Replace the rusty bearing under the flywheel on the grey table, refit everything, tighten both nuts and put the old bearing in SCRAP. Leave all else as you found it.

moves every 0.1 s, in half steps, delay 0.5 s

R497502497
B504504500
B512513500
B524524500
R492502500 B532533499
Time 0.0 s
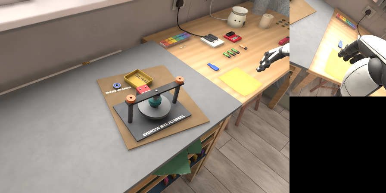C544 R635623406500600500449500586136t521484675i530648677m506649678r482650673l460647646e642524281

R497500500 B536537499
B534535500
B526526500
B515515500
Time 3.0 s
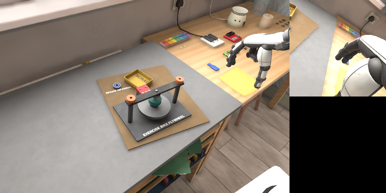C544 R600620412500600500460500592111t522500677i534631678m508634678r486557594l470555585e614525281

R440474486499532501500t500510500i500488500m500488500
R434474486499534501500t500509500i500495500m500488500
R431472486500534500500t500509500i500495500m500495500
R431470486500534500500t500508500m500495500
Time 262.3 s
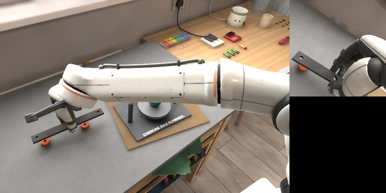C544 R453640362499600500444499583021t521543676i533585678m508585677r486558583l470558576e574556308

R585450531
R586454533
R591468534
R595480535
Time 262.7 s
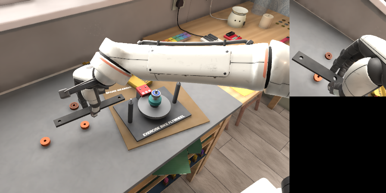C544 R471628370499600500445499583021t521543676i533585678m508585677r486559580l469559573e590549306

R597492537
R597500537501502499500
R591508534
R576510529
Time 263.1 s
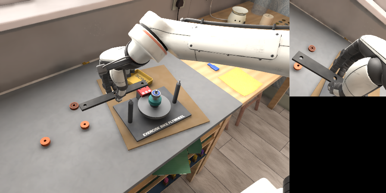C544 R490619377499600500444500583021t521543676i533585678m508585677r486560580l469559573e605546302

R550514519
R526516507500502497500
R508512500
R501504499
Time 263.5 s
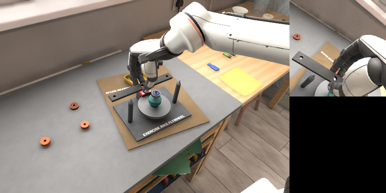C544 R511618386499600500445499584021t521543676i533585678m508585677r486560580l469559573e617545296

hold
hold
hold
hold
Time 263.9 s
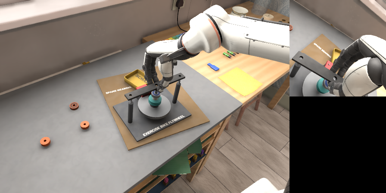C544 R519621389500600500445500584021t521543676i533585678m508585677r486560580l469559573e619545293

R497500494
hold
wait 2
R498504496
R500508494
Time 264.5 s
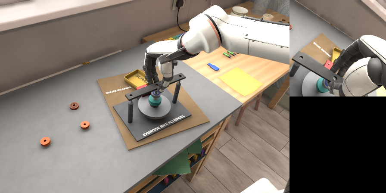C544 R519621389500600500446500584021t521543676i533585678m508585677r486560580l469559573e619545293

R501512496
R501512496
R498512496
R498512496
R498512496
R498512496
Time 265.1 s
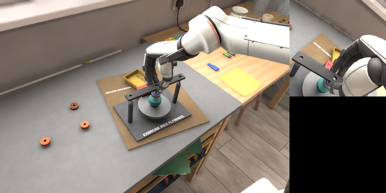C544 R519622389500600500446500584021t521543676i533585678m508585677r486560580l469559573e619545293

R498512496
R500512497
R500512497
R498512496
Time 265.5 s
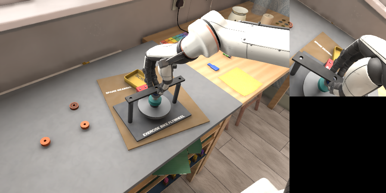C544 R519624389500600500446500584021t521543676i533585678m508585677r486560580l469559573e619545293

R498508496
R498506496
hold
hold
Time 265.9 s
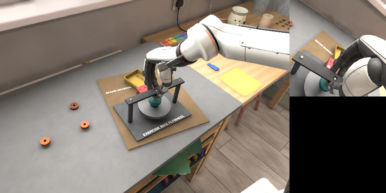C544 R519627389500600500446500584021t521543676i533585678m508585677r486560580l469559573e618545294

R500500497
hold
hold
R498502496
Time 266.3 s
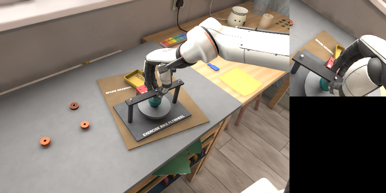C544 R519627389500600500446500584021t521543676i533584678m508585677r486560580l469559573e618545294

Rt502522493i499489496m500490496r500501499
R498504496t501510498i499495499m500496499
R498506496500498500500t500499500i499500500m499500500r500499500
Rt500499500i499501500m500501500r500499500
R498506496501498499500t500499500i500502500m500502500
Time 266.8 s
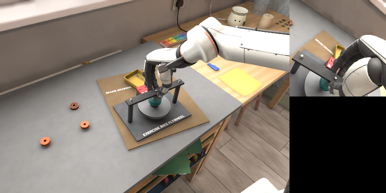C544 R519627389500600500446500584021t521543676i533584678m508585677r486560580l469559573e618545294

R498496496t500499500i500502500m500503500
R498484496t500497500i500504500m500504500
R496462496t500490500i500512500m500511500r500499506l501498505
R493444493500502500500t500487500i500516500m500515500r500499505l500498504
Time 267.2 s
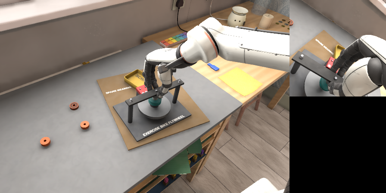C544 R519627389500600500445500583023t521541677i533585678m508586678r486560580l469559573e618545294

R478446488t500491500i500513500m500513500r500498510l501497508
R460466482500498500500t500497500
R434488475500494500500r500499506l500500504
R416504467500494500500l500500503
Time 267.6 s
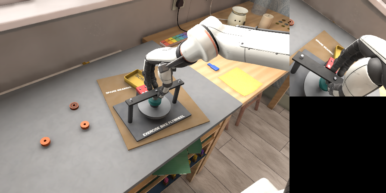C544 R519625389500600500445500583029t521538677i533589678m508589678r486560580l469559573e619545293

R406510463500494500500r500500503
R402512462500494500500
R405520462499492501500l501500502
R406532463499492501500
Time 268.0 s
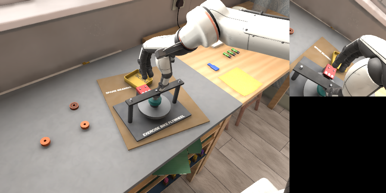C544 R513615387500600500444500583054t521528677i533604678m508604678r486557590l470556581e616545296

R414546467500492503500
R421560471500492503500
R429570474500494503500
R432576473500494503500
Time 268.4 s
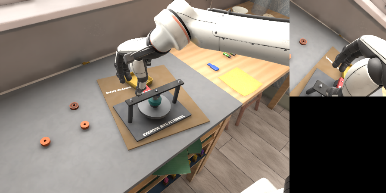C544 R493617380501600500440500580054t521529677i533604678m508604678r486557593l469556583e604546303

R437576475500492503500
R444568479500494503500
R457552482500496503500
R471536487
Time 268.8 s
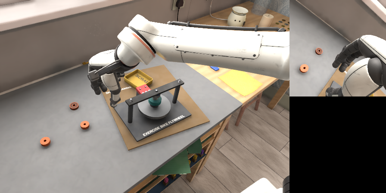C544 R475627373501600500436501577054t521529677i533604678m508604678r486557594l470556585e591549307

R487518494
hold
R500502497
hold
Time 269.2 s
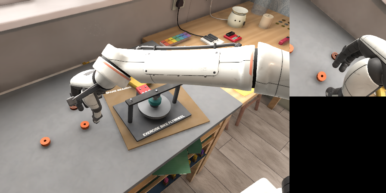C544 R462642368501600500432501574054t521529677i533604678m508604678r486557594l470556585e580553310

Rt500501500i500498500m500499500
R500508497t500505500i500494500m500495500
R499518499
R497532500t500505500i500494500m501495500
